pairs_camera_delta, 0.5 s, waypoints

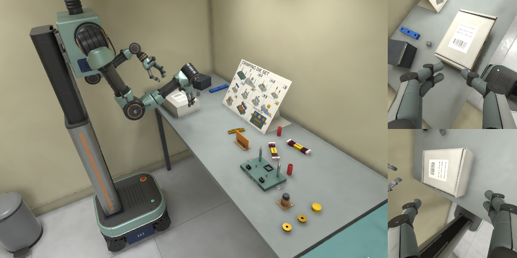R -61 -191 1433, -17 34 92, 65 74 -15, 122, tips 0 -70 146, 12 69 147, -12 69 147. L -217 -337 1655, 64 71 30, -51 68 -52, 32, tips 0 25 146, 12 -24 147, -12 -24 147. Base. Camera 815, -9 -82 -56

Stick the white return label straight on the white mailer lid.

done
